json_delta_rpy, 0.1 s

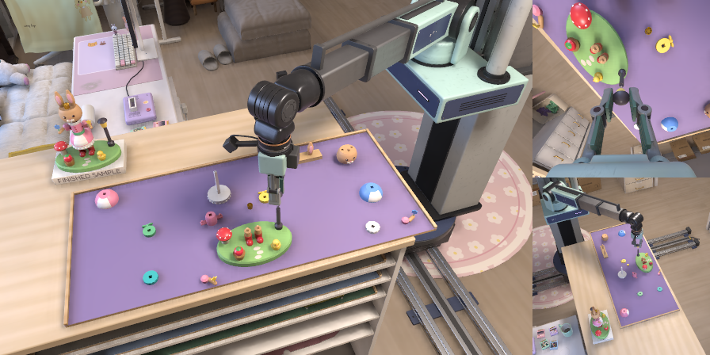R 702 435 980, 1 3 -100, -50 -87 -3, 24. Base. Camera 879 1042 1669, -17 -68 -71, -96 29 -4

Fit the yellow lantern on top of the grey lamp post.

{"arm": {"position": {"x": -0.2, "y": -0.2, "z": -0.9}, "grip": 0.00}}
